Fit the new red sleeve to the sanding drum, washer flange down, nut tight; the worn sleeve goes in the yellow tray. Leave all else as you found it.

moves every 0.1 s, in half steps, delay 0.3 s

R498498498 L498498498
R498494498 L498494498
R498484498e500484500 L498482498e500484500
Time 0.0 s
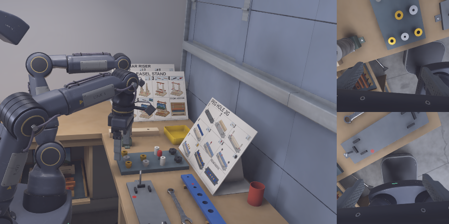C520 R476627497500600500490500401110e422579441 L461633592500600500489500401110e387577565

R496468498e500466498 L498468498e500466500
R496454498e500456500 L498454498e500456500
R498446498e500458502 L496446498e500458500
R498446498e500458502 L498444498e500458500
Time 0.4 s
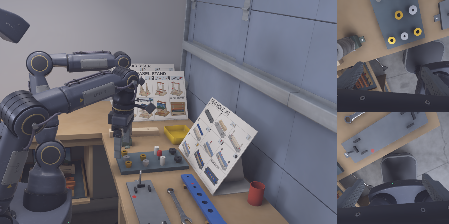C520 R476624498500600500490500401110e422578442 L461630592500600500489500401110e388577565

R498452498e500458500 L498452498e500458500
R498460498e500458500 L498460498e500458500
R498458498e500458500 L496458498e500458500
R498456498e500458500 L496456498e498458500
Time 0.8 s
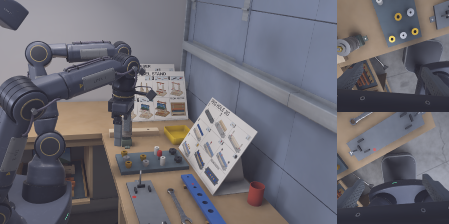C520 R476614497500600500490500401110e422569442 L461620592500600500489500401110e388567565

R496456498e500458500 L498456498e500458500
R496458498e500458500 L498458498e500458500
R498464498e498458498 L498462498e500458500
R498476498e500462498 L496476498e498464498
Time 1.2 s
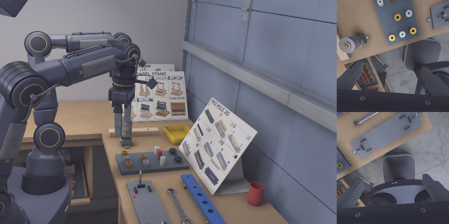C520 R476605497500600500490500401110e422560442 L461611592500600500489500401110e388558565

hold
L498496498
hold
hold
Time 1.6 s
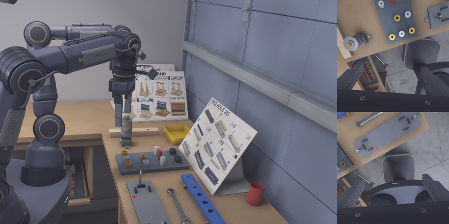C520 R476598498500600500490500401110e422551442 L461605592499600500489500401110e388550565

hold
B500501501
B500508505
B499519512
B499531520
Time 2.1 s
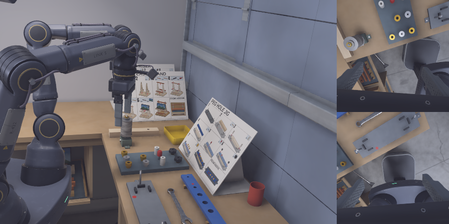C520 R476599498500600500490500401110e422551442 L461605592500600500489500401110e388549565

B498541528
B497550534
B496558539
B496562542
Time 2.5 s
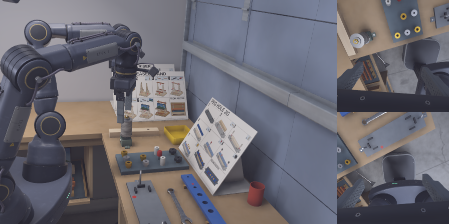C520 R476598507500600500493500400110e424551450 L458604601500600500493500400110e386549572

B496565544
B496567545
B496564544
B496561541
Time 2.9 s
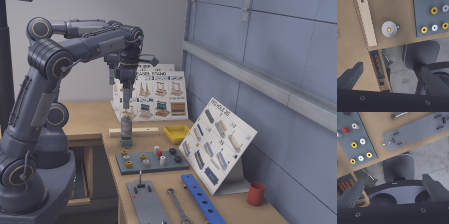C520 R474598542500600500504500400110e429551479 L446605633500600500504500400110e377549595

B497555537
B498548532
B498539527
B499527518
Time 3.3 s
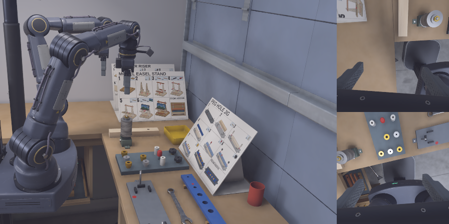C520 R468599582500600500517500401110e431551513 L427605668500600500517500401110e364549622

B499516511
hold
hold
hold
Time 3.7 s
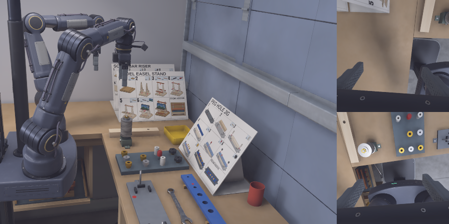C520 R461598605500600500525500403110e430551533 L414605689500600499525500403110e355549637

hold
hold
hold
hold
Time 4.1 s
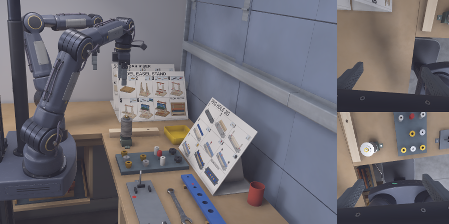C520 R461598606500600500526500403110e430551535 L413604689500600500525500403110e354549638

R500512504500510500460 L512502492502500492500
R501528516500520500460 L526506487505498484500
R501550530500536500460 L545512478509498472500
R504568542500548500460 L561516474511498464500
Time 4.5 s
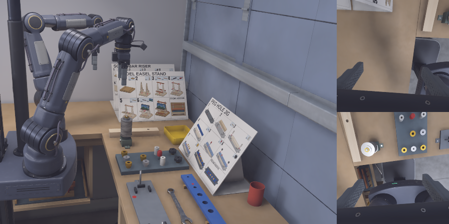C520 R460598607500600500526500403110e430551535 L413605690500600500525500403110e354549638

R506586550500560500460 L569516471510496458500
R506594558502566498460 L565516472511496460500
R506594558502566498462 L547510478509498470500
R506596558502568500500 L531506483505500480500
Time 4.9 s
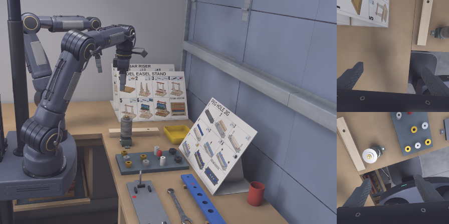C520 R461608613500600499502499400076e431552541 L422607686518598505527500404110e350550635

R506586552502562500500 L514500491504500490500
R506576546502554500500 L504498496
R503552532500538498500 L498498496500500498500
R501532520500524498500
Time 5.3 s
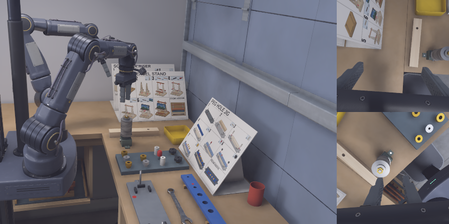C520 R463629625500600500455499411032e433557554 L433610682539592511528500404110e345551632

R500514508502512500500 L498498496
R500504500502504500500
hold
hold
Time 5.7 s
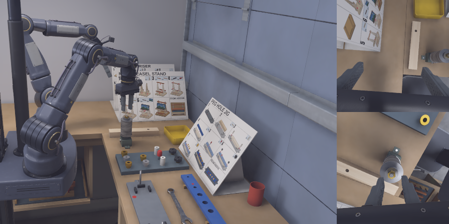C520 R464641633500600499430500428032e433562564 L433610682540591512528500404110e344551632

hold
hold
R498496496
R498496494 L498498496
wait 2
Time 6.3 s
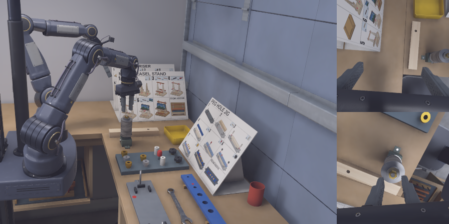C520 R464642634500600500429500430032e433562564 L433610682540591512528500404110e345551632

R498498498
hold
R498506498500498500496
R498520498500496500500
R500530500500494500500
R500528498
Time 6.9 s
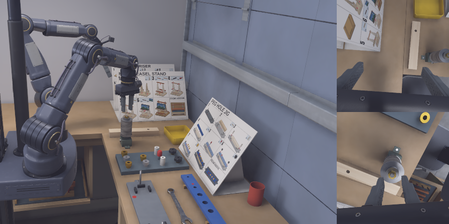C520 R464641633500600500429500430032e433562564 L433610682540591512528500404110e344551632

R498524498
R498520498
R498514498
hold
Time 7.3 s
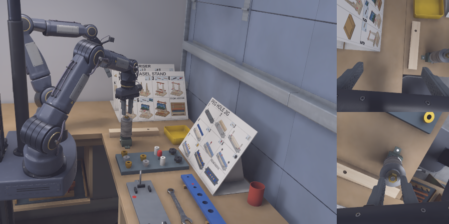C520 R464647634500600500431500427028e434563565 L433610682540591512528500404110e344551632

hold
R498498496500498500472
hold
R500498498
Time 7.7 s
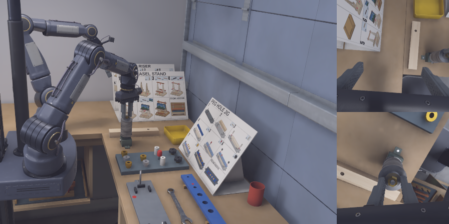C520 R464650634500600500431500427028e435564566 L433610682540591512528500404110e344551632

hold
hold
hold
hold
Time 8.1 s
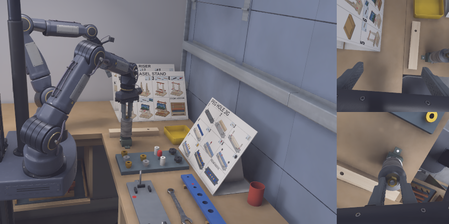C520 R464650634500600500432500427018e435564566 L433610682540591512528500404110e344551632

hold
R498498496502478500500
R498498496502452500500
R498498496500420500500
R498498496500394500500
R498498496500384500500
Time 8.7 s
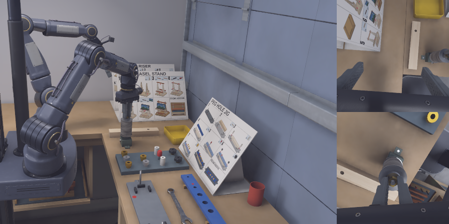C520 R464650634500600500436500423016e435564566 L433610682540591512528500404110e344551632

R498498496500380500500
R498498496500380500500
R498498496500380500500e536516487
R498498496500380500500
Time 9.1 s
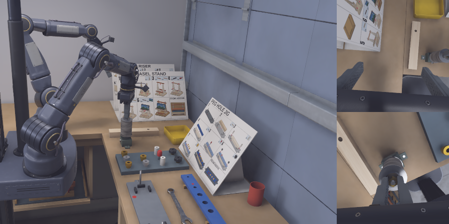C520 R464650634500600500500500400016e440565563 L433610682540591512528500404110e344551631

R498498496500380500500
R498498496500382500500
R498498496500382500500
R498498496500380500500
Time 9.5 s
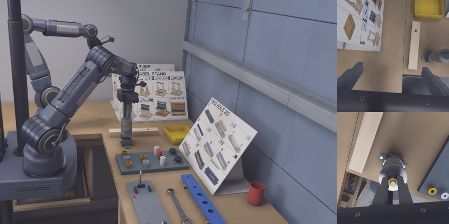C520 R464650634500600500578500437016e447568560 L433610682540591512528500404110e344551631

R498498496500380500500
R498498496500380500500
R498498496500378500500e530526493
R498498496500382500500
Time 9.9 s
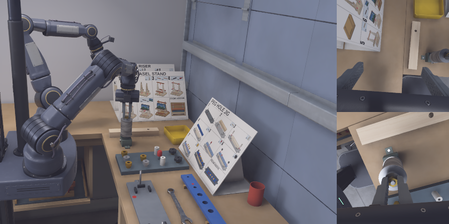C520 R464650634500600500598500519016e452571558 L433610682540591512528500404110e344551631

R498498496500380500500
R498498496500380500500
R498498496500382500500
R498498496500380500500
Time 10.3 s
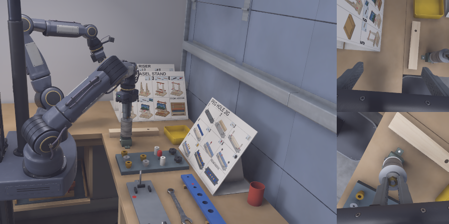C520 R464650634500600500549500587016e458576557 L433610682540591512528500404110e344552631

R498498496500388500500e524526497
R498500496500420500500
R498500496500454500510
R498500496500480500509
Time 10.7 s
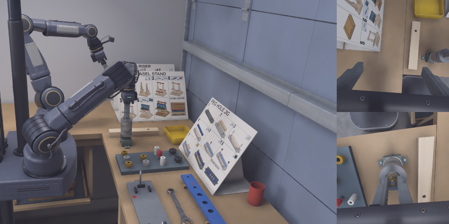C520 R464650634500600500463500593016e462580556 L433610682540591512528500404110e344552631

hold
hold
R500498498500508500500
R500498498500548500500
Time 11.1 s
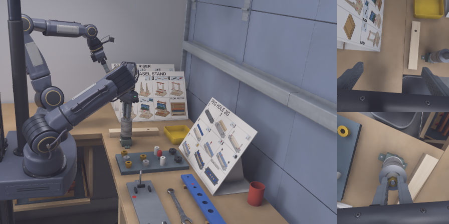C520 R464650634500600500429500570017e465583556 L433610682540591512528500404110e344551631

R498498498500592500500
R498498498502612500500
R498498498502614500500
R498498498500618500500e482482505
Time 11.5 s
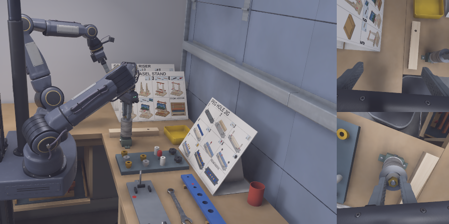C520 R464650634500600500439500580025e464582556 L433610682540591512528500404110e344551631

R498498498500616500500
R500498498500618500500
R498498498500614500500
R498498498500616500500
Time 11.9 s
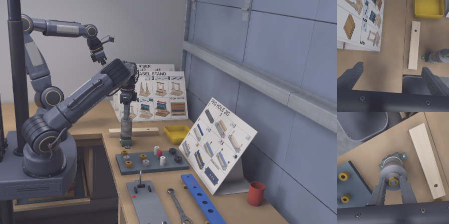C520 R464650634500600500518500598025e460578556 L433610682540591512528500404110e344551631

R500498498500618500500
R500498496500616500500
R498498496500616500500
R498498496500616500500e478486507
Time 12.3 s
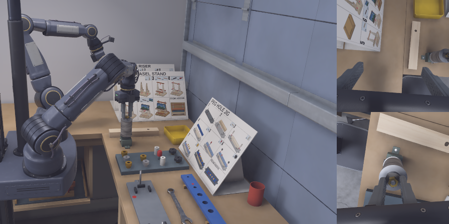C520 R464650634500600500586500551025e455573558 L433610682540591512528500404110e344551632

R498498498500616500500
R498498498500616500500
R498498498502616500500
R498498498502616500500
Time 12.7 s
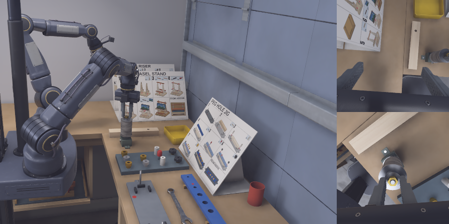C520 R464650634500600500595500468025e449569560 L433610682540591512528500404110e344551632

R498498496500618500500
R500498498500618500500
R498498498500618500500
R498498498500618500500
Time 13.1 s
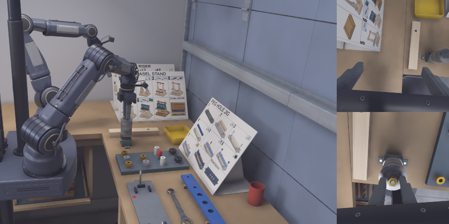C520 R464650634500600500538500408025e443566562 L433610682540591512528500404110e344551632

R498498496500616500500
R498498496500614500500e474496511
R498500496500608500500
R500500498500578500500
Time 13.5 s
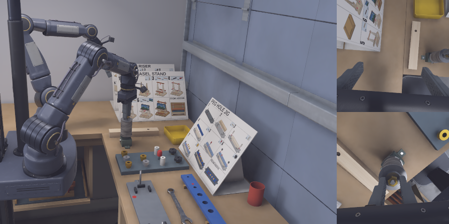C520 R464650634500600500454500411025e436564565 L433610682540591512528500404110e344551632

R498498498500546500475
R498498498500520498500
hold
hold
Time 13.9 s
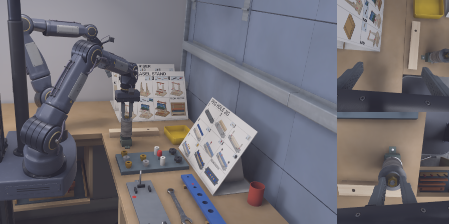C520 R464650634500600500406500466025e431564568 L433610682540591512528500404110e344551632

hold
hold
hold
hold
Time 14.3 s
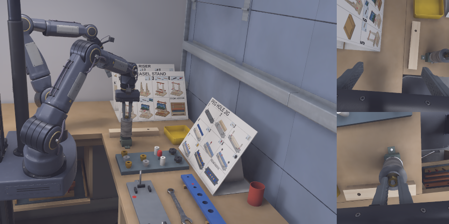C520 R464650634501600500403500474016e430563568 L433610682540591512528500404110e344551632

R498498496500452502500
R498498496500404502500
R498498496500386500500
R498498496500386500500
R498498496500384500500
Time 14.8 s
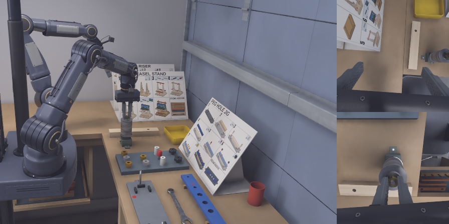C520 R464650634500600500412500452016e431563568 L433610682540591512528500404110e344551631

R498498496500382502500
R498498496500384502500
R498498496500382500500
R498498496500382500500e536516487
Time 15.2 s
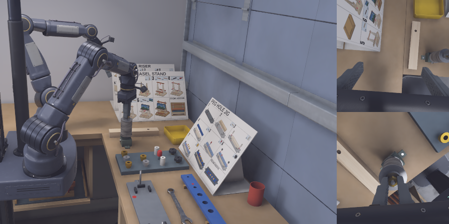C520 R464650634501600500477500403016e437564564 L433610682540591512528500404110e344551631

R498498496500382500500
R498498496498386500500
R498498496498382500500
R498498496500382500500
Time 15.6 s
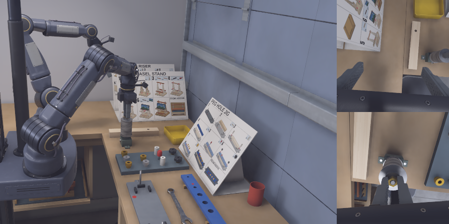C520 R464650634500600501559500419016e444567561 L433610682540591512528500404110e344551631

R498498496500384500500
R498498496500384500500
R498498496500384500500
R498498496500386500500e530522493
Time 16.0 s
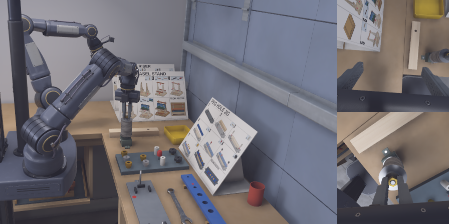C520 R464650634500600500600500492016e450570559 L433610682540591512528500404110e344552631

R498498496500384500500
R498498496500384500500
R498498496500382500500
R498498496500386500500
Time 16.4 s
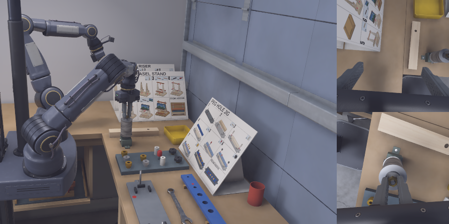C520 R464650634500600500572500570016e456574557 L433610682540591512528500404110e344551631

R498498496500384500500
R498498496500384500500e522526497
R498498496500388500500
R498498496500420500500
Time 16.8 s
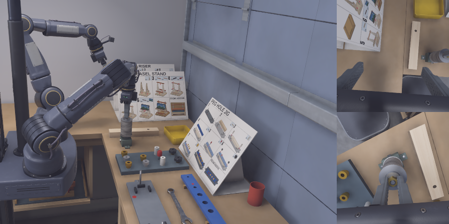C520 R464649634500600500495500600016e461578556 L433610682540591512528500404110e344551631

R498498496500454500510
R498498496500480500509
hold
hold
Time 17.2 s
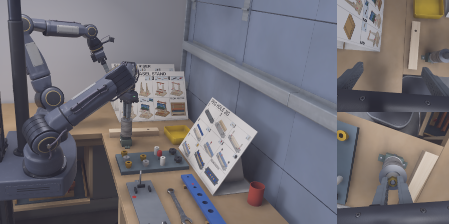C520 R464649634500600500433500574016e464583556 L433610682540591512528500404110e344551631

R498500498500510500500
R498500498500548500500
R498498498500590500500
R498498498500612500500e484482503
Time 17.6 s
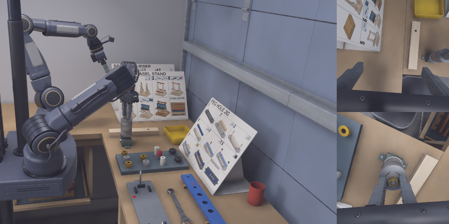C520 R464649634500600500429500571025e465583555 L433610682540591512528500404110e344551631

R500498498500618500500
R500498498500618500500
R498498498500618498500
R498498498500616500500
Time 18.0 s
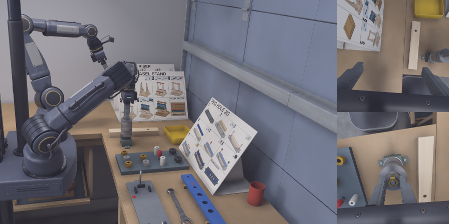C520 R464650634500600500486500599025e462580556 L433610682540591512528500404110e344551631

R498498498502614500500e482482505
R498498496500616500500
R498498496500616500500
R498498498500614500500
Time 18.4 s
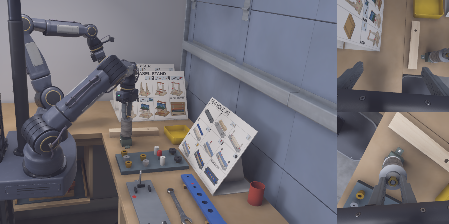C520 R464649634500600500566500575025e457575557 L433610682540591512528500404110e344551631

R500498498500618500500
R500498498500616500500
R498498498500616500500
R498498498500616500500
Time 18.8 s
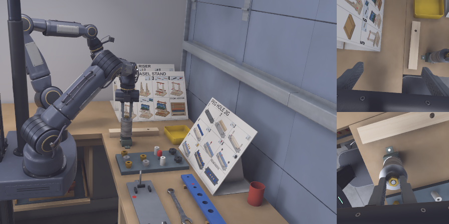C520 R464649634500600500600500499025e452571559 L433610682540591512528500404110e344551632

R498498496500618500500e476488509
R500498496500616500500
R500498498502616500500
R498498498502616500500
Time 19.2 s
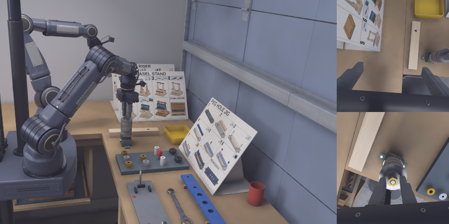C520 R464649634500600500565500424025e446568561 L433610682540591512528500404110e344551632

R498498496500618500500
R498498496500618500500
R498500498500616500500
R498500498500616500500
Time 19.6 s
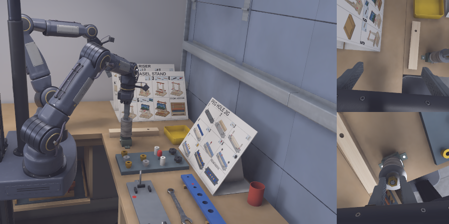C520 R464649634500600500485500401025e440565563 L433610682540591512528500404110e344551632

R498498498500610500500
R498498496500580500500
R500498496500546500475
R500498498500518500500
